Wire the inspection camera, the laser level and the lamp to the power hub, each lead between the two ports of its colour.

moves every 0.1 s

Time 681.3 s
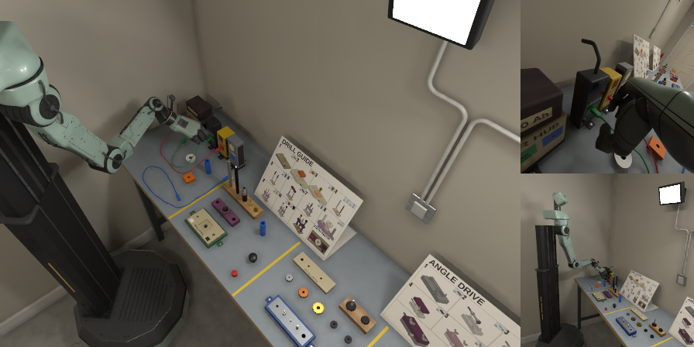C551 R425829567528594519589483458017t522531629i523582630m508553590r487548579e353773486

R488493500493475494500
R488494500493473494500
R488495501494473495500
R489497502494473495500
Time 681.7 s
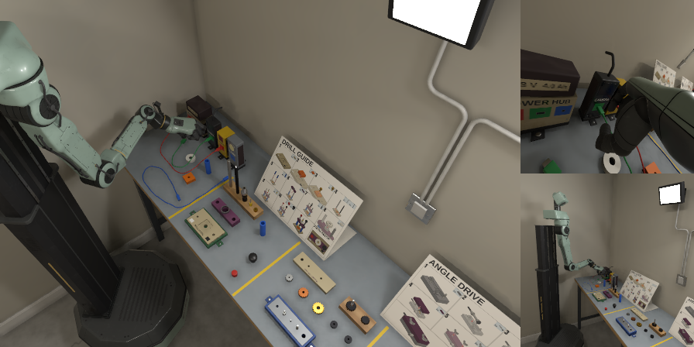C551 R420826567527594520596473498017t522531629i523582630m508553590r487548579e348777472

R490498503494473495500
R491499503495473495500
R491499503495473495500
R491500504496473495500
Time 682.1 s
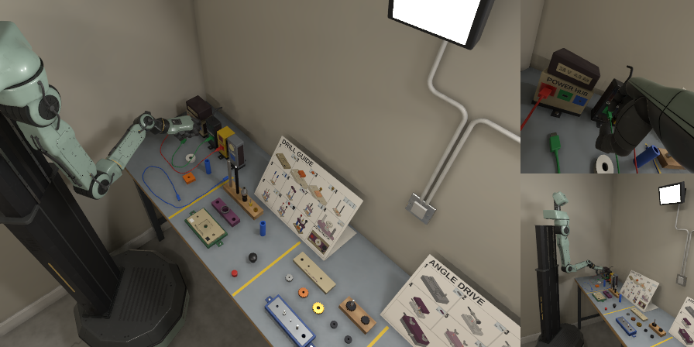C551 R416825569526594522586467540017t522531629i523582630m508553590r487548579e345779462

R493501504497475495500
R494502504497477495500
R494502504498479495500
R495502503498481496500
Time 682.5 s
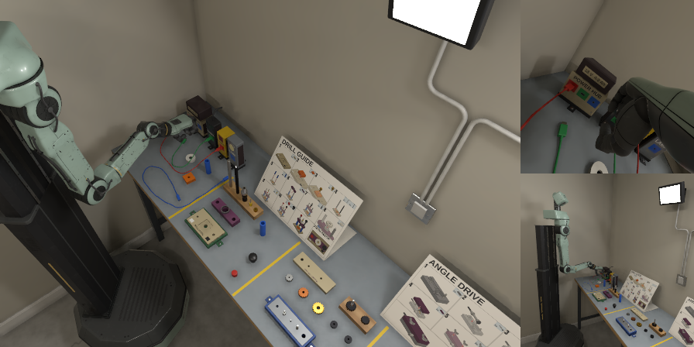C551 R413826571525593526564464568017t522531629i523582630m508553590r487548579e343779456

R496502502499484497500
R498501502500491498500
hold
hold
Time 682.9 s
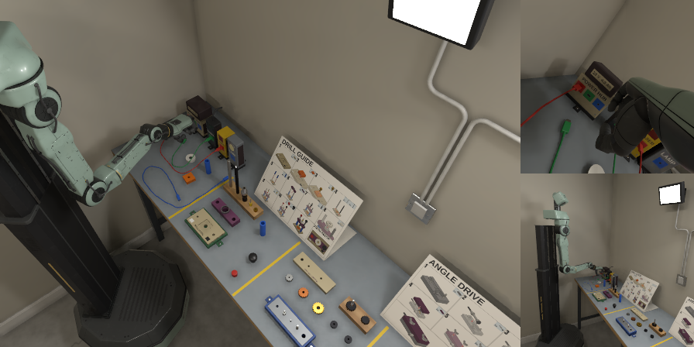C551 R412826571525593528555463575017t522531629i523582630m508553590r487548579e343779455

R498501501499493499500
R496502503498486497500
R496502503499484496500
R497502503499484495500
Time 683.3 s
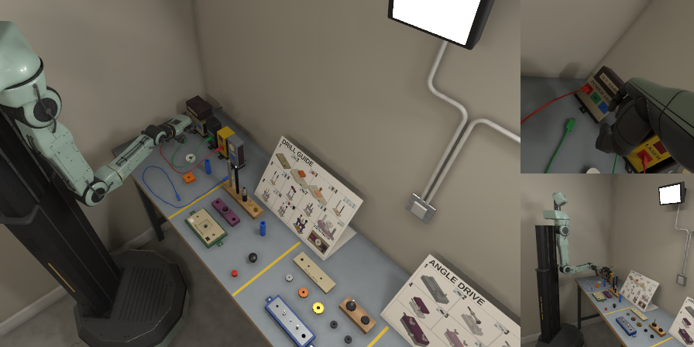C551 R410827573524592531537462585017t522531629i523582630m508553590r487548579e343779455

R497503503499484495500
R496503504499484495500
R496504503499483495500
R496504504499482495500
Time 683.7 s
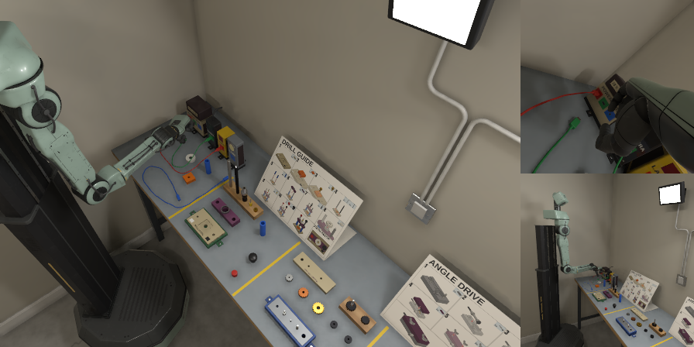C551 R409829574523591535511462592017t522531629i523582630m508553590r487548579e345779457

R496504504499482494500
R496503504499481493500
R495505504500479492500
R496506505500478491500
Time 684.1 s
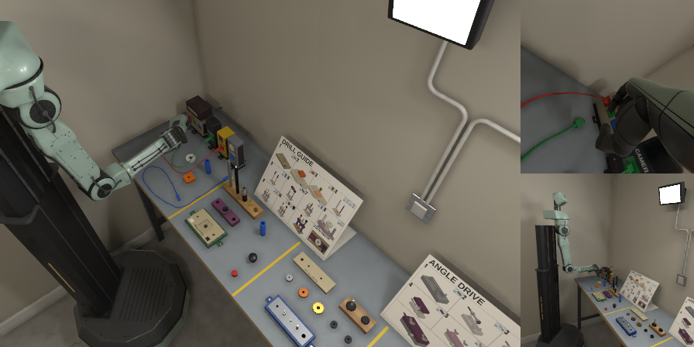C551 R407830577522588541479463591017t522531629i523582630m508553590r487548579e349779461

R495507505499476490500
R495508505499475489500
R495509505500474489500
R495509505500474488500
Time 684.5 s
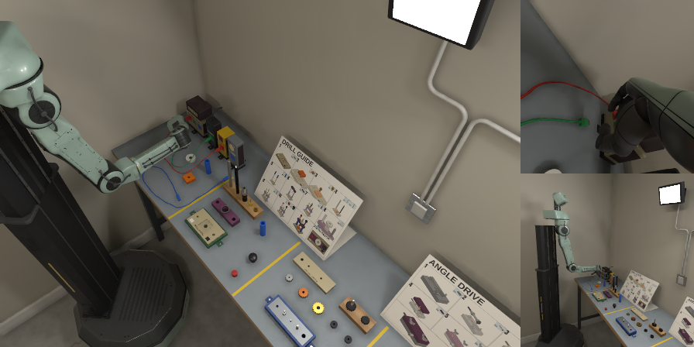C551 R404834580520585549441471575017t522531629i523582630m508553590r487548579e356777468

R496509505500476487500
R496510504500477487500
R497510503500479488500
R498509502500482489500
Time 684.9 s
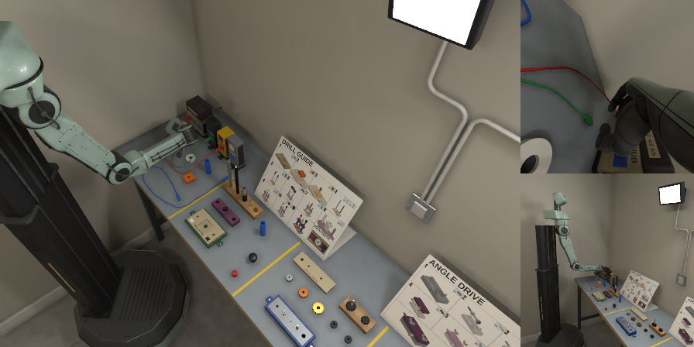C551 R402838581519580556415485550017t522531629i523582630m508553590r487548579e363774475

R498508501500485491500
R498507501500488493500
R499506500499492495500
R500505500499495497500
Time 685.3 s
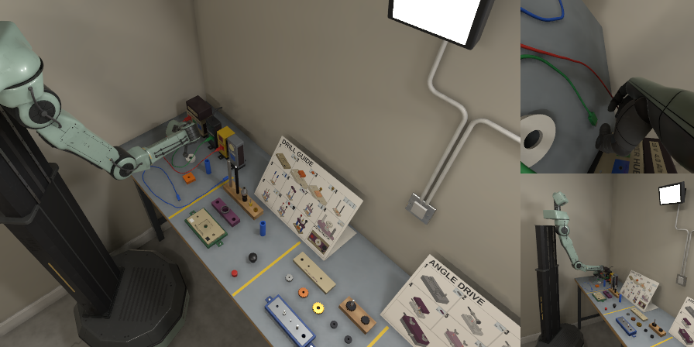C551 R402841582517579559407494536017t522531629i523582630m508553590r487548579e366772479

R500503500
R500502500
R500501500500500499500
hold
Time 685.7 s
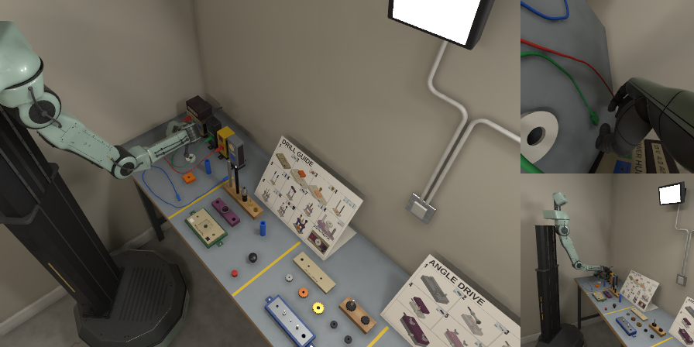C551 R402842582518579559406495534017t522531629i523582630m508553590r487548579e367772480

hold
hold
hold
R499502498503502499500
R498505497507504498500
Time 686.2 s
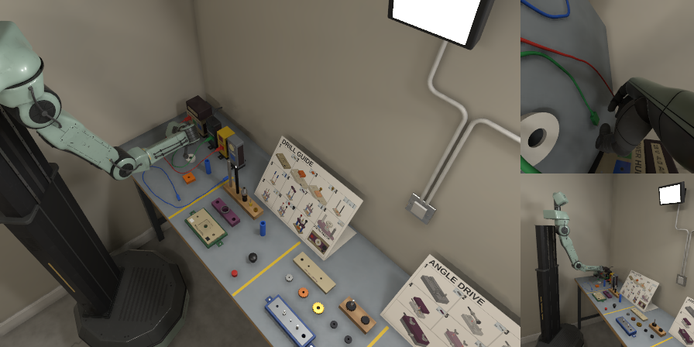C551 R402842582520577561407495536017t522531629i523582630m508553590r487548579e366772479

R497510497507504498500
R498513498505503498500
R499514498
R500512499
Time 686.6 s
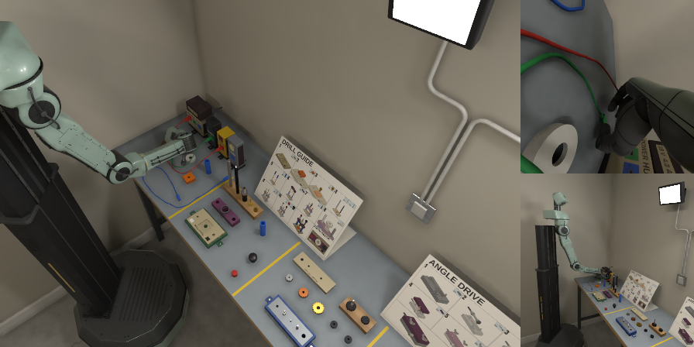C551 R401848581523572565408495539017t522531629i523582630m508553590r487548579e363774476

R501507501
R500504500
hold
R499502499
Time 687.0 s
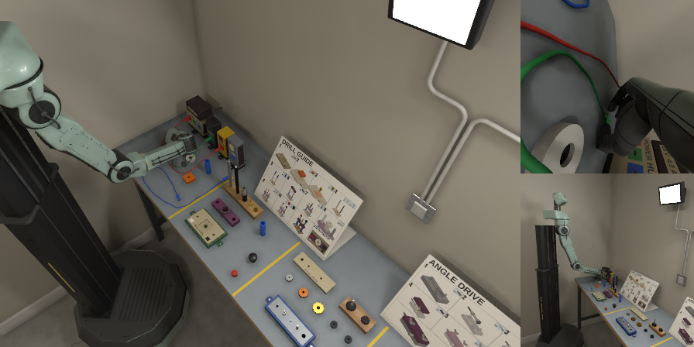C551 R401849581523572565408495539017t521531629i523582630m508553590r487548579e364773477

Rt501500500
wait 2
R500501500t501503500i500497500
Rt501504500i500495500
hold
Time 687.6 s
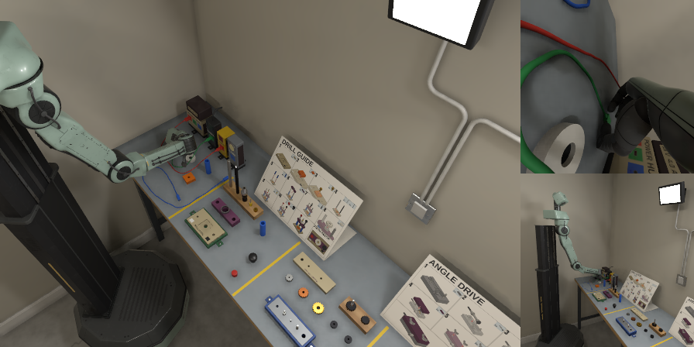C551 R401849581524572565408495539013t521533628i523579630m508553590r487548579e364773477

Rt501503500i500495500
Ri500495500
Ri501495500
Rt501502500i501495500
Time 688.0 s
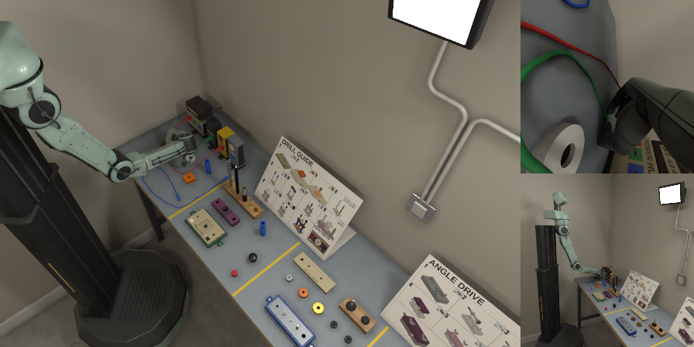C551 R401849581523572565408495539008t522536628i524574631m508553590r487548579e364773477

Rt501503500i501495500
Rt500503500i500495500
Rt500502499i500497498
Rt502509496i502491495m500500497r500500498
Rt502516492i503484490m500499496r500500496
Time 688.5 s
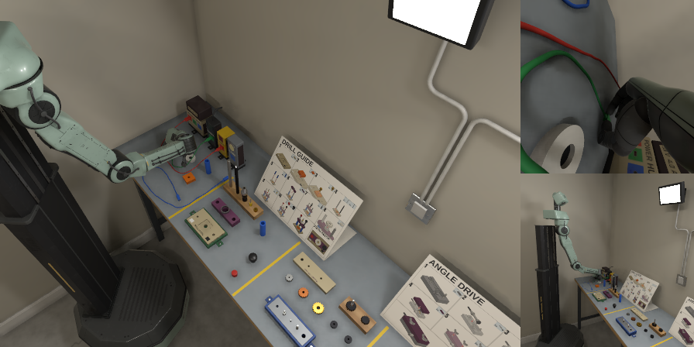C551 R401849581523572565408495539004t522538628i524571630m508553589r487548579e364773477

Rt503518491i504482490
Rt503519491i504481490m500500496r500500496
Rm500500496r500500497
Ri504481489m500500496r500500497
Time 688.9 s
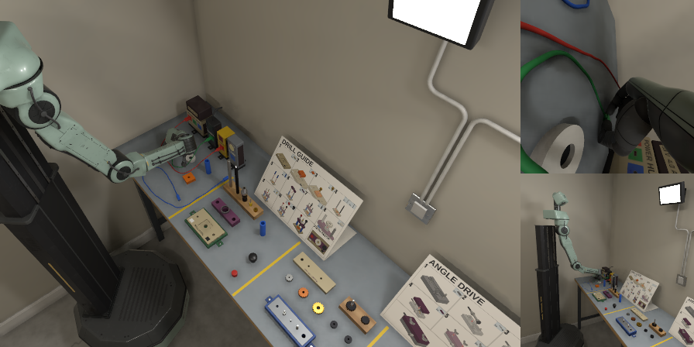C551 R401849581523572565408495539003t522539628i524571631m508552583r487548574e364773477

Rm500500496r500501497
R500500500500501500500
R500497500m500500496r500501497
R501492500500502500500
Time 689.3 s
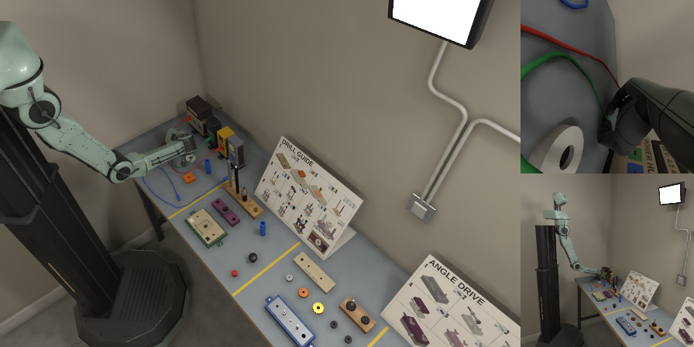C551 R401849581524572565408495540003t522539628i524570631m508552579r487549570e364774476

R501487500500503500500t502516492i503485491m500501497r500501497
R502483499500504500500t501512495i502489494m500501497r500501497
R504479499500505500500t501509496i502491495m500501498r500501498
R506476499499507500500m500501499r500502499
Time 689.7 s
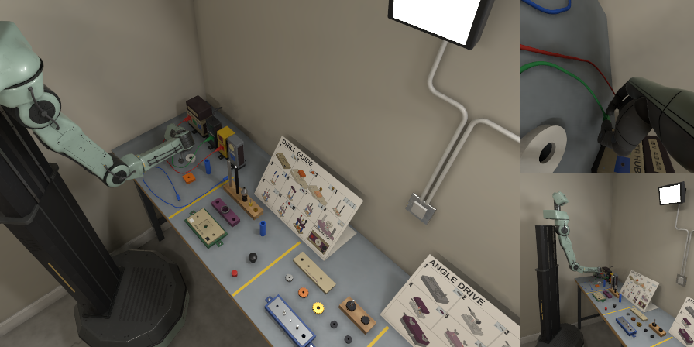C551 R402842581528573563411495545004t522539628i524570631m508553575r487551567e360775473

R509474500499509501500
R508476502500511501500t501510496i501490495m500501501
R504480508500513500500t501509496i501491495
R498485513500513500500t501510496r500500501
